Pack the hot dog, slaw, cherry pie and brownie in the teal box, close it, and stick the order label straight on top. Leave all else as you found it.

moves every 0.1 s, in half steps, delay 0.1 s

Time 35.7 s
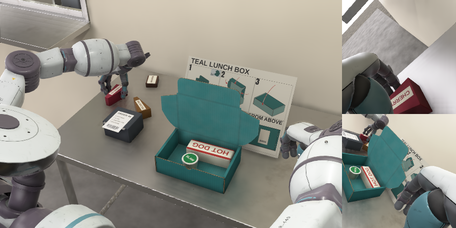C537 R572689443496599517476483596040t522528653i530588655m506588655e524622317 L425747621489599489585504447063t522483653i530401655m506400655e363671546

Lt500495500i500505500m500505500
Lt500496500i500505500m500506500
Lt499496500i500505500m500505500
Lt499496500i500506500m500506500
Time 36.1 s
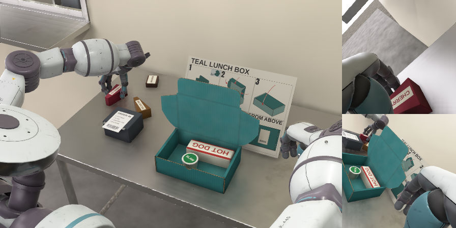C537 R572689443496599517476483596040t522528653i530588655m506588655e524622317 L425747621489599489585504447051t522478653i530406655m506406655e363671546

Lt500496500i500506500m500506500
Lt500496500i500506500m500506500
Lt500496500i500500499m500506500
Lt500501500i500499500m500506500
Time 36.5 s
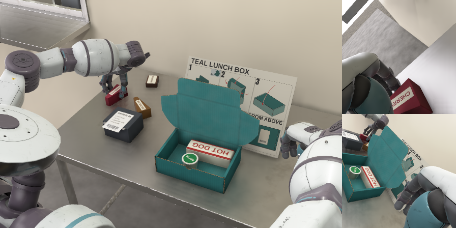C537 R572689443496599517476483596040t522528653i530588655m506588655e524622317 L425747621489599489585504447040t521474653i530413655m506414655e363671546

Lm500506500
Lt500494499i500505500m500502499
Lt501486498i500508499
Lt501482497i500510498m500502498
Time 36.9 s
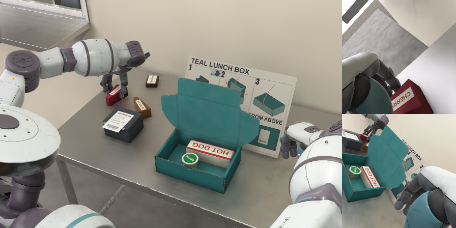C537 R572689443496599517476483596040t522528653i530588655m506588655e524622317 L425746621489599489585504447039t521475653i530413655m506419655e363671546

Lt501484497m500504498
Lt501484497i500511498m500506498
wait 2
L500480500
L502456497
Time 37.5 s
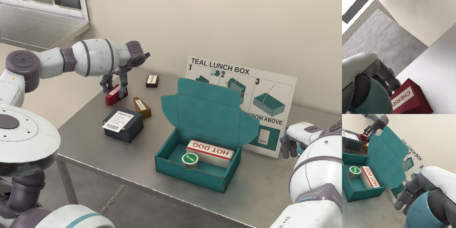C537 R572689443496599517476483596040t522528653i530588655m506588655e524622317 L425746621489599489585504447036t521472653i530414655m505418654e363671546

L503430485500502500500e488460492
L503418466500506500500e475450491
L503416433500514500500e452446490
L507424402500520500500e437446487
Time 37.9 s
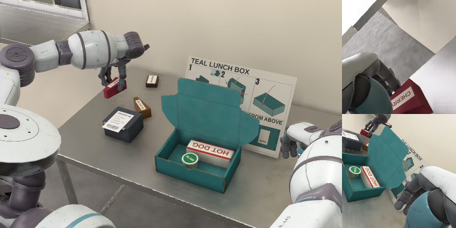C537 R573689443496599517476483596040t522528653i530588655m506588655e524623318 L425732616488599490583504445036t521472653i530414655m505418654e360664545

L505430386500524500500e433448485
L507432383497524501500e443454484
L510434382497524501500e453458484
L515436383497524501500e465462484
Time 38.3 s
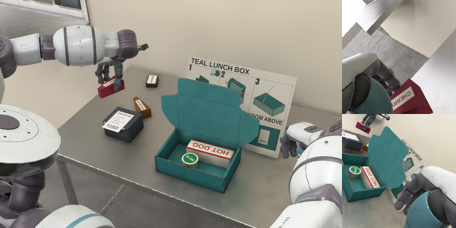C537 R572689443496599517476483595040t522528653i530588655m506588655e524623317 L426718593487599492573504431036t521472653i530414655m505418654e347654542

L517440382497522501500e478460483
L524444379497520501500e494460484
L534452379496518502500e512464486
L546462379496516502500e530462486
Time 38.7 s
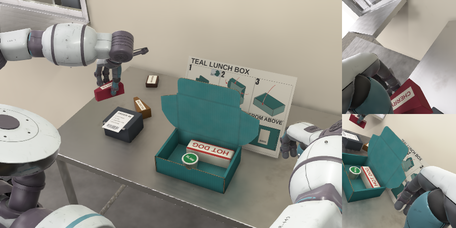C537 R572689443496599517476483596040t522528653i530588655m506588655e524623318 L430706569486599495561505421036t521472653i530414655m505418654e341646539

L560476384496514502500e552460486
L572484387497510501500e570458484
L584498395497508501500e588470486
L594510401497510501500e601484488
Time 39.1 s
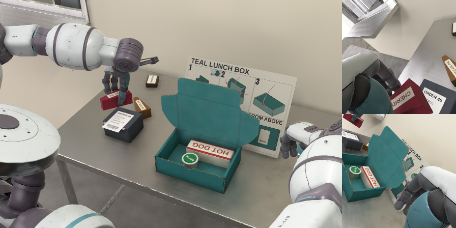C537 R572689443496599516476483596040t522528653i530588655m506588655e524622318 L443701545485599496554505416036t521472653i530414655m505418654e350637535

L601518411497512501500e609494488
L607524417497516501500e611498484
L610524424498518499500e611502480
L609526425498520499500e610486464
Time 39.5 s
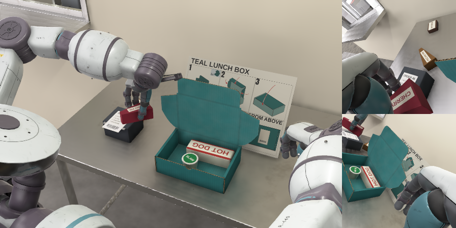C537 R572689443496599516476483596040t522528653i530588655m506588655e524623318 L463705527484599497545504411036t521472653i530414655m505418654e372635532

L611528429498520499500e608476451
L613528430498522499500e609486450
L613528433499522497500e604508458
L614530436499524497500e600520460
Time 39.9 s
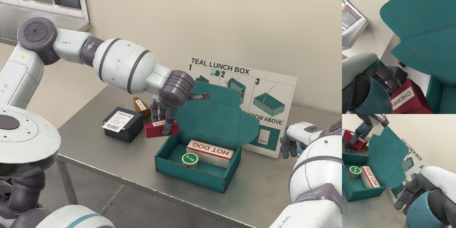C537 R572689443496599516476483596040t522528653i530588655m506588655e524622318 L486711513483599499531504405036t521472653i530414655m505418654e395632523

L612532439499524497500e598524457
L609530443499522497500e592526455
L599526448499520497500e580544469
L586522456501518498500e570574488
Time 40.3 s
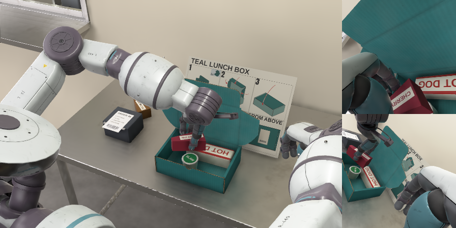C537 R572689443496599516476483596040t522528653i530588655m506588655e524623318 L509717500483599501516504401036t521472653i530414655m505418654e416637514

L564518468499514497500e549576501
L544516481499510497500e534562503
L523506491e517538504
Le505518503
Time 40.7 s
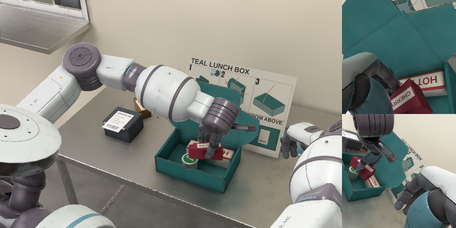C537 R573689443496599517476483596040t522528653i530588655m506588655e524623318 L521720494484599502507504400036t521472653i530414655m505418654e427650512

hold
hold
L501518503500506500500
L502536504500510500500
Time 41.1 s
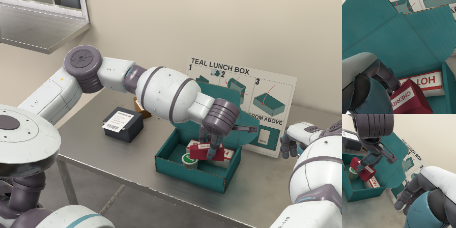C537 R572689443496599517476483596040t522528653i530588655m506588655e524623317 L521720494485599503507504400036t521472653i530414655m505418654e428652512

L501548503
L502546501e504540512
L501548498e507556514
L501552498
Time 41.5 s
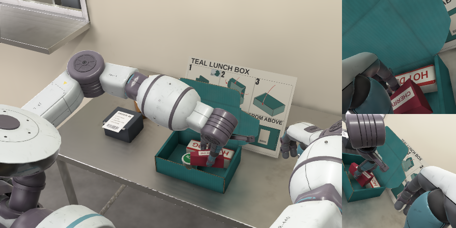C537 R572689443496599517476483596040t522528653i530588655m506588655e524623317 L521731494485599503503504400036t521472653i530414655m505418654e429661515

L500556500
L500556500
L498550499e503550509
L500538500e503554509
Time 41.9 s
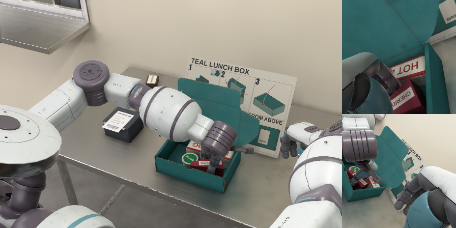C537 R572689443496599517476483596040t522528653i530588655m506588655e524623318 L521742494484599503503504400036t521472653i530414655m505418654e430667516

L500522500e500536507
Lt502484497i499511497m501504499e501516503
hold
L500498500
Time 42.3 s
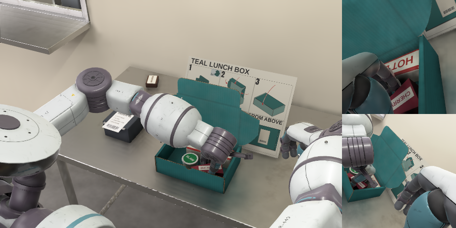C537 R572689443496599517476483596040t522528653i530588655m506588655e524623318 L521746494484599503503504400036t521472653i530414655m506418655e430675518

Lt502488498i500508498m500503499
Lt500496500i500503500m500501500
Lt499500500i500499500m500499500
Lt500501500
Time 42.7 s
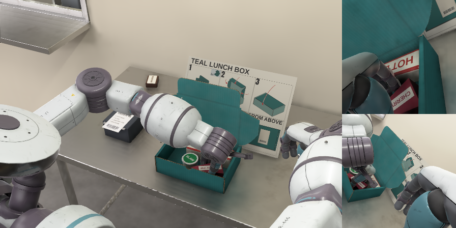C537 R572689443496599517476483596040t522528653i530588655m506588655e524623317 L521746494484599503503504400038t521473654i530413655m506417655e430675518

Li500499500m500499500
Lt500501500m500499500
Lt500503500i500497500m500497500
Lt500504500i500496500m500496500
hold
